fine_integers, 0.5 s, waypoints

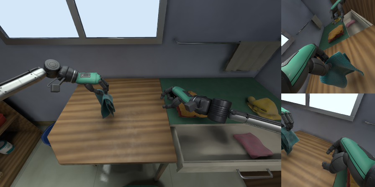R 454 -107 983, 23 54 -81, 92 16 37, 16, tips 15 25 124, 15 68 125, 7 44 74, -10 40 66, -21 39 60. L 513 190 979, 7 -28 -96, -25 93 -29, 2, tips 14 -43 122, 16 -60 126, 3 -59 126, -13 -53 122, -28 -53 109. Base. Head 0 41. Camera 109 0 1375, 71 0 -70, 0 -100 0
45441,-10702,98274,-17247,-22731,-8975,1613,1474,2489,12409,1531,6832,12538,660,4372,7436,-991,4023,6633,-2093,3947,5951,51300,19016,97882,-4007,30456,-4439,192,1442,-4275,12221,1590,-6032,12593,316,-5904,12557,-1321,-5289,12208,-2764,-5331,10921,0,0,0,-10,7198

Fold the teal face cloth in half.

45288,-8585,98622,-17857,-19898,-10445,1634,1485,2407,12413,1520,6829,12535,652,4352,7383,-997,4038,6562,-2142,3954,5900,53368,15195,102562,-5251,30449,-3254,0,2002,-7128,10645,1966,-3728,11650,425,-4815,12022,-1286,-5202,12131,-2751,-5377,10923,5,43,-1,-20,7204
